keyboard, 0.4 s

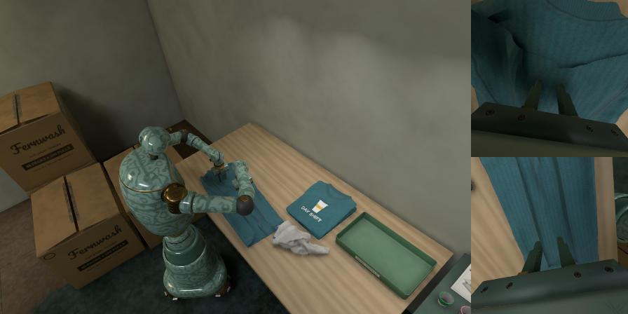R -134 1288 1098, -1 100 0, -89 -1 -46, 30. L -295 1408 1342, -1 100 0, 89 1 46, 30. Base. Camera 1428, -10 67 74, 99 14 0

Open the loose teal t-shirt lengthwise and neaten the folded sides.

L> f1 x6
